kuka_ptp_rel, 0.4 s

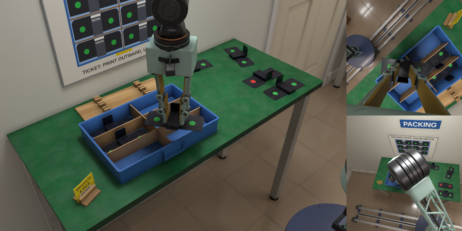R joints -46 39 117 -1 25 -82, 499 477 127, -1 -2 -100, 78 63 -2, 36. Torso joints 154. Camera -104 962 758, 60 -48 -63, -63 -78 -1

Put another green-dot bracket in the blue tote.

PTP_REL {A1 -3.59, A2 3.48, A3 -8.25, A4 0.45, A5 4.88, A6 -27.82}
GRIP(20.1)
